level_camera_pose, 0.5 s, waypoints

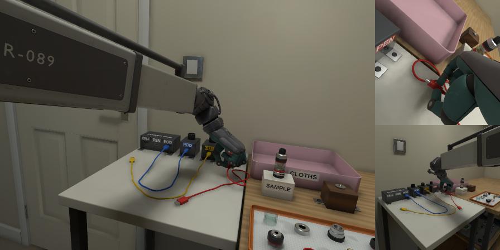R 145 279 638, -3 100 1, 96 3 -29, 0, tips 18 37 104, 19 58 104, 7 33 70, -8 29 64, -17 31 56. Base. Camera 302, 1 22 98, 100 -6 0
R536570410497600501596503471000t500500500i500500500m500500500r500500500l500500500 B500500500

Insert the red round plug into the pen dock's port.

R541571425499600502596502472001t501509495i502491495r500500499l500500501
